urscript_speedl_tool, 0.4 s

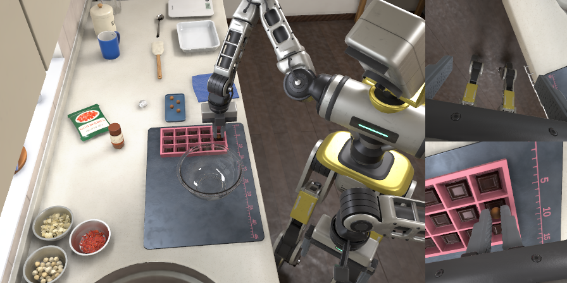R 22 970 936, 0 100 0, 100 0 7, 14. L 250 783 375, 0 100 0, -83 0 56, 110. Base. Camera 1011, 0 73 68, 100 0 0

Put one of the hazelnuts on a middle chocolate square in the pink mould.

speedl(in_tool([0.000, 0.000, 0.014, 0.00, 0.00, 0.00]), a=5) # right
rq_move(228) # right
speedl(in_tool([0.000, 0.000, 0.000, 0.00, 0.00, 0.00]), a=5) # left
rq_move(0) # left
set_base([0.000, 0.000, 0.000])
